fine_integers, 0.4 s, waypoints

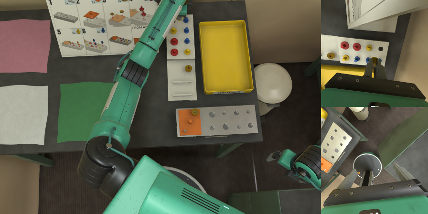R 398 -215 1094, 0 0 -100, 0 -100 0, 110. L 734 420 961, 0 0 -100, 85 53 0, 12. Base. Camera 88 72 2221, 21 15 -97, 57 -82 0
39827,-21501,109423,31413,-2,-28,11000,73367,42028,96092,-15303,-27425,68,1154,0,0,0

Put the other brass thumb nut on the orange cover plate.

39807,-21517,109430,31418,-3,-14,11000,74318,45069,94333,-14324,-27986,-44,0,14,13,1
